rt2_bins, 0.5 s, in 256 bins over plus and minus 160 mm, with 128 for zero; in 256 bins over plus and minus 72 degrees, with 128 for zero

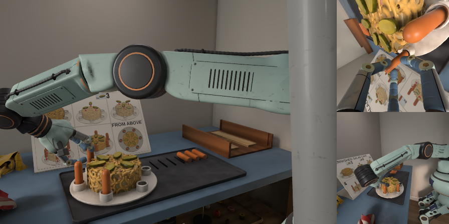R 524 334 95, 27 -74 -61, 63 62 -47, 24, tips 0 -13 148, 24 14 146, -15 11 146. Base. Camera -219 473 352, 85 -49 -19, -49 -87 1

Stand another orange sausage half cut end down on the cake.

0 127 129 115 128 128 128 239 128 128 128 128 128 128 128 128 128 128 128 128
